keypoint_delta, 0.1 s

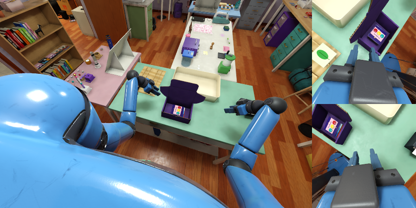R 448 608 369, -24 86 44, 91 4 42, 36. L 12 651 544, 68 73 7, 19 -8 -98, 36. Base. Head 28 56. Camera 838, 0 83 56, 100 0 0

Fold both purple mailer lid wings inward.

R483495538487497485479497501 L491503536500493479516491481 B500500500 E499500
